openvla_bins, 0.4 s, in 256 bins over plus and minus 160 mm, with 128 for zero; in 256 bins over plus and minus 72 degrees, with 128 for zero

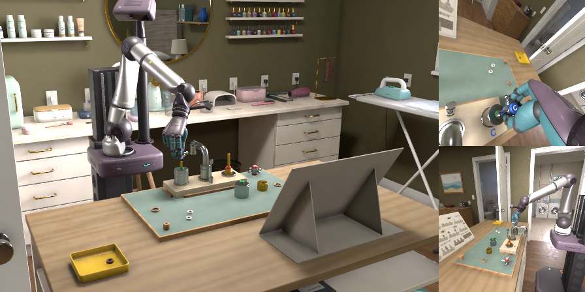R -146 32 1709, -1 96 28, -28 27 -92, 16, tips 15 26 124, 24 58 126, 7 57 125, -10 42 56, -22 42 51. Base. Camera 674, 1 -96 -28

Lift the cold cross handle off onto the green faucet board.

67 162 100 131 129 123 4 128 128 128 128 128 128 128 128 128 128 128 128 128 128 128 128 128 128
